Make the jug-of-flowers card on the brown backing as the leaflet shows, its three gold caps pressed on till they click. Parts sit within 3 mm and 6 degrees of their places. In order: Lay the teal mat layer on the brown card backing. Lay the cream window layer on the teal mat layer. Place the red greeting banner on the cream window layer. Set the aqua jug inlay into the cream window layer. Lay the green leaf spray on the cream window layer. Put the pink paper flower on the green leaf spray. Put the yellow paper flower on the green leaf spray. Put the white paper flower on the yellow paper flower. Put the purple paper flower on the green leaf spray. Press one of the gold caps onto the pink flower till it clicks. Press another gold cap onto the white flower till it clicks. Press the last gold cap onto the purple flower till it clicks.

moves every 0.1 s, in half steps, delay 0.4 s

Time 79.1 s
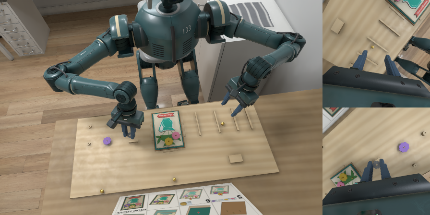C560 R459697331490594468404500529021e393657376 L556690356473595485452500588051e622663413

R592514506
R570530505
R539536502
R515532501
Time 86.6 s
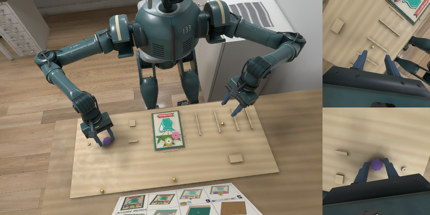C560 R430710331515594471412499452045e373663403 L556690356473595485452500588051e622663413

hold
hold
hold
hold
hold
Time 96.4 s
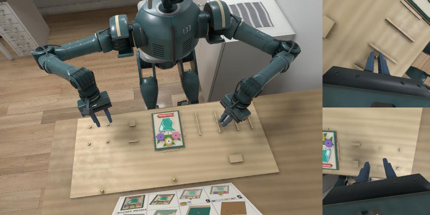C560 R432690343512595471407500463038e371660406 L553708350470594483451500587012e621671411

L409492479500470500500
L402498478500468500500
L402500478499466498500e426480436
L401500476497466499500
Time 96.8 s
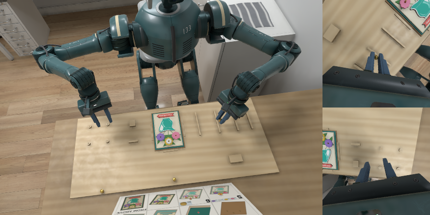C560 R432690343512595471407500463038e371660406 L547700349472594482446500584012e617667406

L402502478498468501500
L414508482499468503500
L430516484498468501500
L455522489496472501500
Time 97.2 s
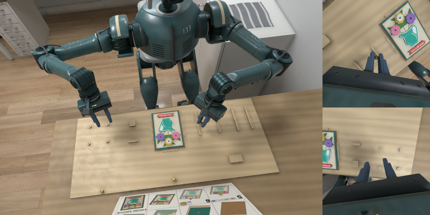C560 R432690343512595471407500463038e371660406 L526699344478595477428500569012e602664391

L479524495496480501500
L496518500499490503500
L500510500
hold
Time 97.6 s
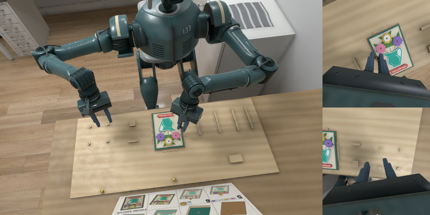C560 R432690343512595471407500463038e371660406 L508701340484594471413500550012e585662382

L500502500
hold
hold
hold
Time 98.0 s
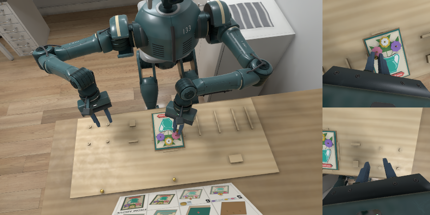C560 R432690343512595471407500463038e371660406 L505704339485594469409500541012e582664381

L496500495
L494500490
L493500488
L493500488
L495500491
L496502495
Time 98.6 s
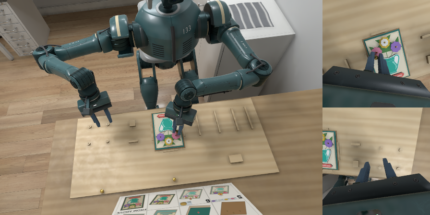C560 R432690343512595471407500463038e371660406 L504705339485594469409500541012e582664381

L497504499
L500506500
L500508500
L500512500
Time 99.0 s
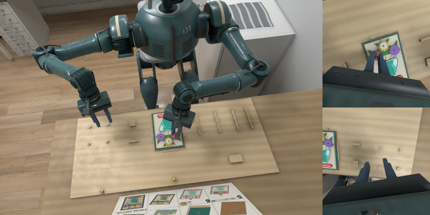C560 R432690343512595471407500463038e371660406 L503705336486594469409500541012e580664380

L500512500
L500512500
L502516499
L502518499
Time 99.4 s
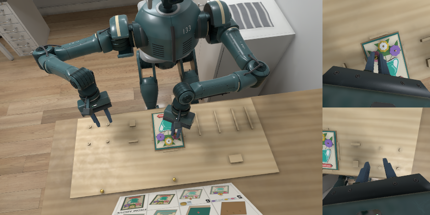C560 R432690343512595471407500463038e371660406 L503706336485594469409500541012e580665380

L500518500
hold
L500510500
L500504500
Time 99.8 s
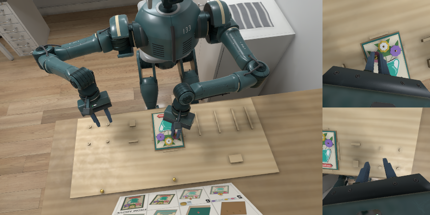C560 R432690343512595471407500463038e371660406 L503707336485594468409499541012e580666380

L500502500
hold
hold
L500502500500500500510
L500500500
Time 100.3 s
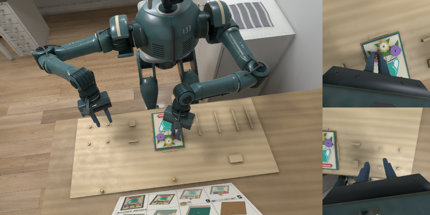C560 R432690343512595471407500463038e371660406 L503707336485594469409499541012e580665380

hold
hold
hold
hold
L500490500
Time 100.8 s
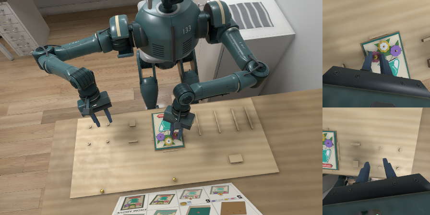C560 R432690343512595471407500463038e371660406 L503707336485594469409499541022e580666380

L500478500
L500470494
L499470485
L498474460500498500500
L497482435500496500500
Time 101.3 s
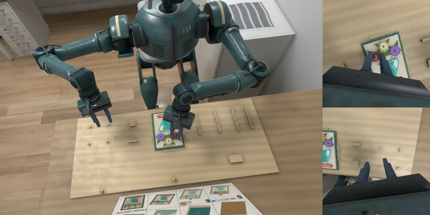C560 R432690343512595471407500463038e371660406 L503706336485594469409500541022e580665380

L496492416498496501500
L496498405496494500500
L496500399496494500500
L496502399496494501500
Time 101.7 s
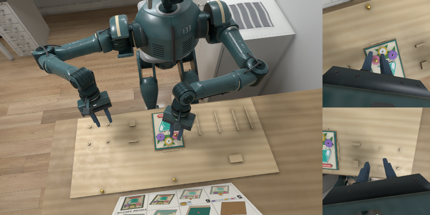C560 R432690343512595471407500463038e371660406 L502700330486594468408500540022e577662379

L495506408496494501500
L496510422496496501500
L498516449496496501500
L500520472496496500500
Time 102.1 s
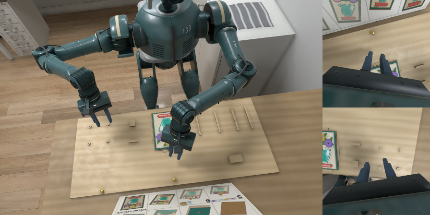C560 R432690343512595471407500463038e371660406 L502699311487593467407500537022e565660377

L499516487
L499508496
hold
hold
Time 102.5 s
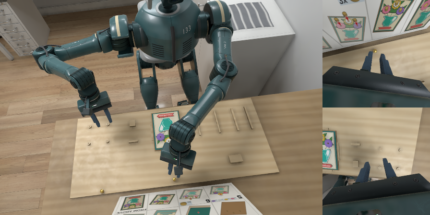C560 R432690343512595471407500463038e371660406 L501701295487593465406500533022e549659377

hold
L501508497501500502503
L500514494
L497520493
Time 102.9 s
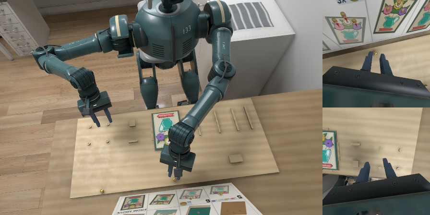C560 R432690343512595471407500463038e371660406 L501703294488592463405501533022e547660377

L497522493
L499524492
L497520493
L498512494
L499506496
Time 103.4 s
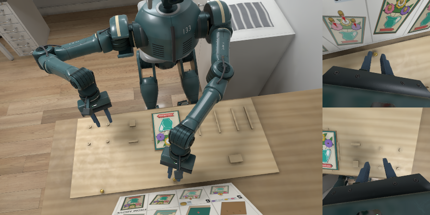C560 R432690343512595471407500463038e371660406 L501706293487592464405500533025e545661377

L499504498
hold
hold
hold
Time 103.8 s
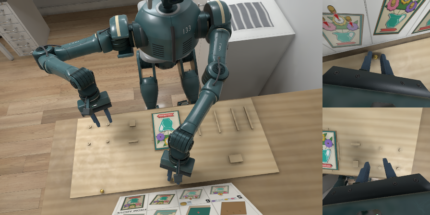C560 R432690343512595471407500463038e371660406 L500710291487592464405500533025e541663378

L500500500500500500475
hold
hold
hold
hold
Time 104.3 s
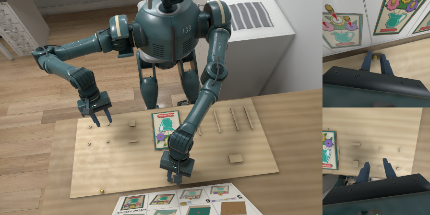C560 R432690343512595471407500463038e371660406 L500711291487592464405500533025e541663378

hold
hold
hold
L500488500
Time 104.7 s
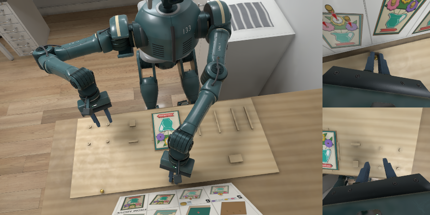C560 R432690343512595471407500463038e371660406 L500711291487592464405500533012e541663378

L500476500
L499468503
L498464507
L499464524
L499468543500502500500
L498478561500506500500
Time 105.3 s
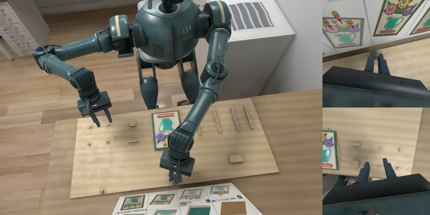C560 R432690343512595471407500463038e371660406 L500707291487592464405500533012e540662378

L495488577500506500500
L494498592502506499500
L494502603503508501500
L492504604503508501500
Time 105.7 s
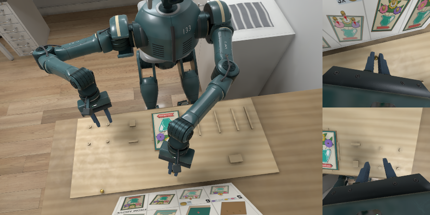C560 R432690343512595471407500463038e371660406 L500701296487592463406500533012e550659377

L493508595502508499500
L495512577502508499500
L495518549502506499500
L497522525500506500500
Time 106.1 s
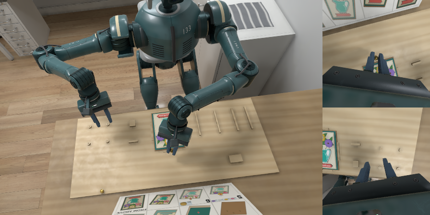C560 R432690343512595471407500463038e371660406 L498699318485592464408500539012e567660377

L499518509
L499510503
hold
hold
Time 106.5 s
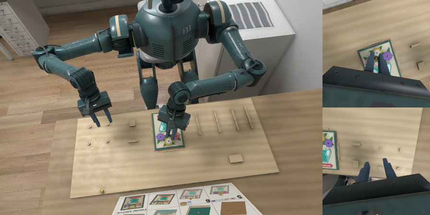C560 R432690343512595471407500463038e371660406 L497702332483592465410500543012e575661379

L500500500
hold
hold
L497500493
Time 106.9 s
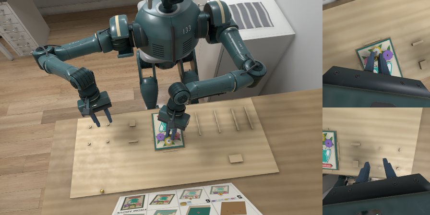C560 R432690343512595471407500463038e371660406 L497704333483592465410500544012e576663379

L495502487
L492502484
L494502485
L496502489
L495502493
L497504499
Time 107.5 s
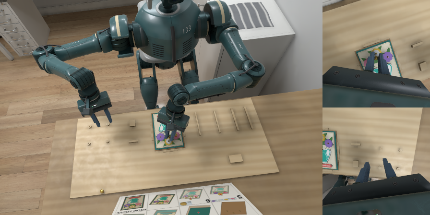C560 R432690343512595471407500463038e371660406 L496704331483592465410500544012e575663378

L500506500
L502508499
L502512499
L500514500
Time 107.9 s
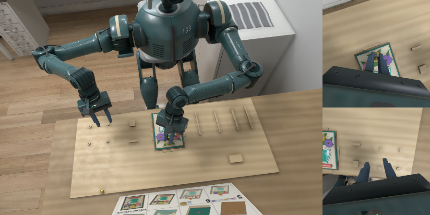C560 R432690343512595471407500463038e371660406 L495704329483592465410500544012e573663378

L500514500
L500516500
L500520500
hold
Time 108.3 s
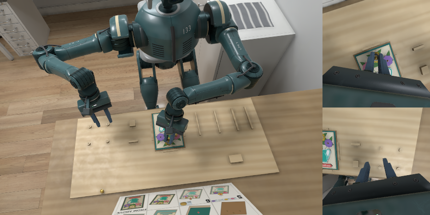C560 R432690343512595471407500463038e371660406 L496706329483592465410500544012e573664378

hold
L500510500
L500504500
L500502500
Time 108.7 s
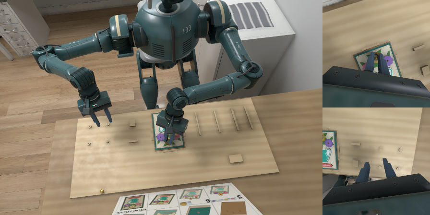C560 R432690343512595471407500463038e371660406 L495707329482592464410500544012e573664378

hold
hold
L500502500502500499510
hold
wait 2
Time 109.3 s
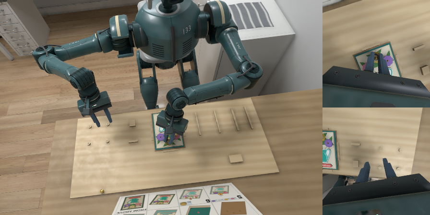C560 R432690343512595471407500463038e371660406 L495707329482592465410500544012e573664378

L500498500
hold
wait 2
R499500487500504500486 L500490500
R501502474500506500500 L500478500
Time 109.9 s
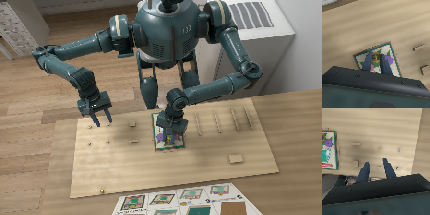C560 R432690343512595471407500463038e371660406 L495707329483592466410500544022e573664378

R500504460500510500500 L500468500
R499502447500512500500 L500462500
R499502436498514501500 L505448502500496500500
R501504431498514501500 L518438508502490499500
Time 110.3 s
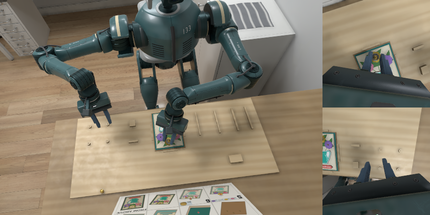C560 R432690341511595471406500465031e372660405 L495705329483592466410500544022e573664378

R501504429498512501500 L544444520503486501500
R501504429498512501500e527494460 L570464531504484500500
R501504429498514501500e531492458 L584482536504484499500
R500502427498514501500e532496460 L590494539504484499500
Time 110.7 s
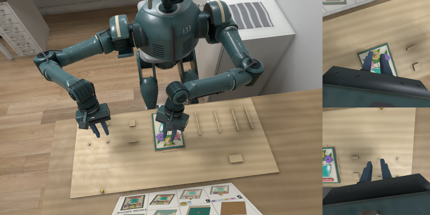C560 R432691329508595470404500474024e375660398 L496695330484592465409500542022e572659378

R500504427497512499500e536496459 L590500540504484499500
R501506429497512499500 L590502540504484499500
R501508429496514501500 L590502540504484499500
R501512429496514501500 L592502540504482499500
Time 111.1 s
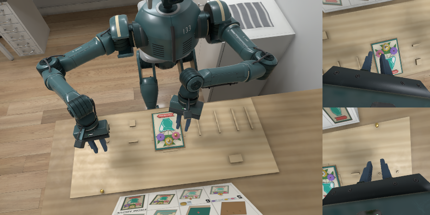C560 R431692313505595469401499483024e382659388 L512688336488593466405499531022e583655381

R501516431497512499500 L592500540504482499500
R499522436497512499500 L590500540504484499500
R499530447496514500500 L581502538504484499500
R500536461497514499500 L569504529502484499500
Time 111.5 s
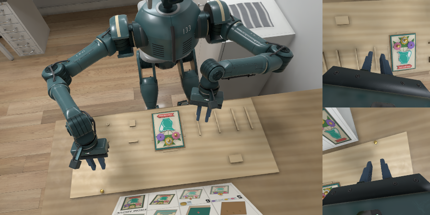C560 R431693298501594467400499493024e390658379 L532688345493594467402499519022e600656390

R499532481498510501500 L549506522502486499500
R500524494498508501500 L531508514502490499500
R500514500 L515506507501494497500
R500506500 L504504500
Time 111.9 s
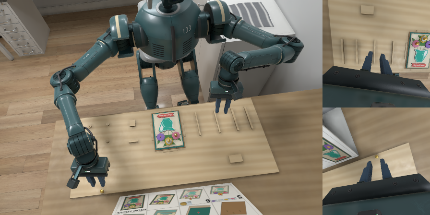C560 R431699285499594466400500503024e399659371 L550689353497595468400499507022e614658402

L500502500
hold
hold
hold
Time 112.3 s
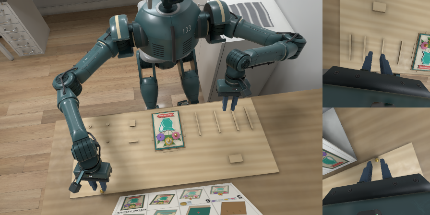C560 R431703283497594465400500508024e401661370 L556690356500595468400500500022e619659408

R499506496
R498512494497500499500
R497520493
R497522493
R499520492
R502516493
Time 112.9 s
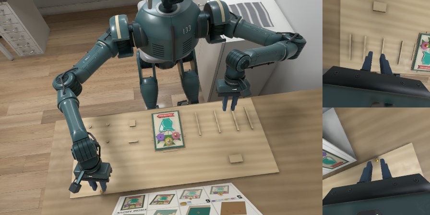C560 R431704283497594465400500508024e401661370 L556690356501595468400501500022e619659408

R500512496
R499508498
R499504498
hold
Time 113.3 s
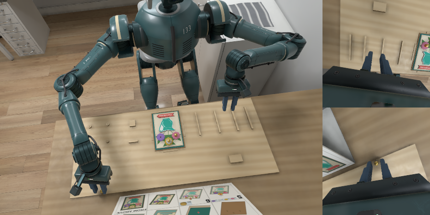C560 R431708281497593464400500508024e402663370 L556690356500595468400501500022e619659408

hold
hold
R501500502500500500476
hold
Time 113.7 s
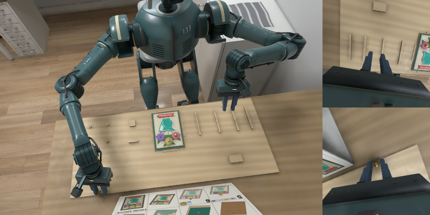C560 R430710281497593464400500508024e402664369 L556690356500595468400501500022e619659408

R500500500
hold
hold
hold
hold
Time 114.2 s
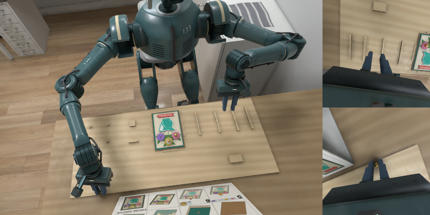C560 R431710281497593464400500508016e402664369 L556690356500595468400501500022e619659408

hold
R500490500
R500478500
R501466502
R504460505
R520456520500496500500
R539458541500492500500
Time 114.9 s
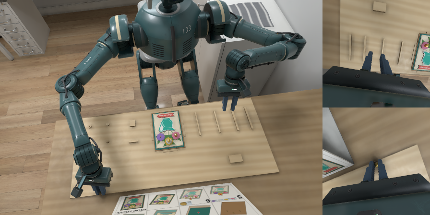C560 R431709281497593464400500508012e402664369 L556690356500595468400501500022e619659408

R558472561500486500500
R572490575503484501500
R576500582503482501500e486492509
R578502581502482499500
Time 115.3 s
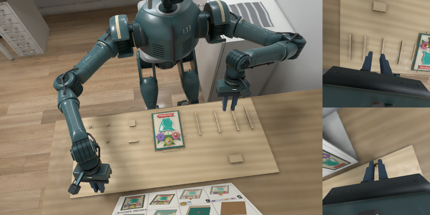C560 R433701283498593464400500506012e402661370 L556690356500595468400501500022e619659408

R579500583502482499500 L500500500
R578500581502482499500
R578502581502482499500
R578502581502482499500
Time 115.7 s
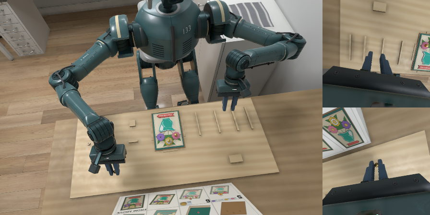C560 R447697297501593464400499495012e398659373 L556690356500595468400500500022e619659408

R578502581502482499500
R577502580500482500500
R568512571500482500500
R554520558500482500500
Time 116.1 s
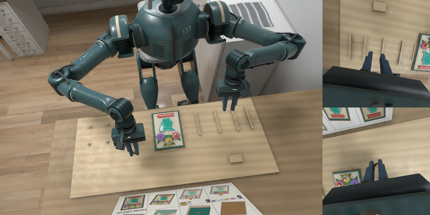C560 R465697315506593465402500482012e398659373 L556690356500595468400501500022e619659408

R533528535502484499500
R514528514499488498500
R503520503499494498500
R501510502
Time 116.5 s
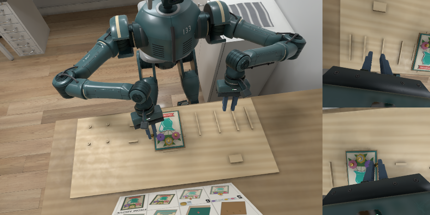C560 R481698332511593466405500468012e403659369 L556690356500595468400501500022e619659408

hold
R500502500
hold
hold
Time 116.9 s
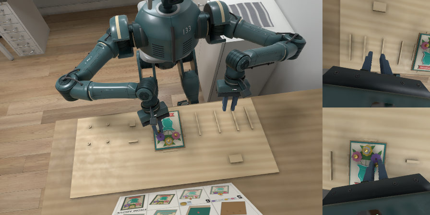C560 R486704337515593467408500460012e404661368 L556690356501595468400501500022e619659408

hold
R503500492
R505500485
R507500485
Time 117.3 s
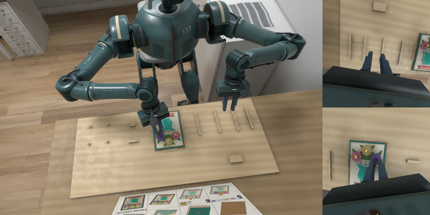C560 R486704337515593467408500460012e405662368 L556690356500595468400501500022e619659408

R505502485e509492496
R505502490
R504500494
R501502497
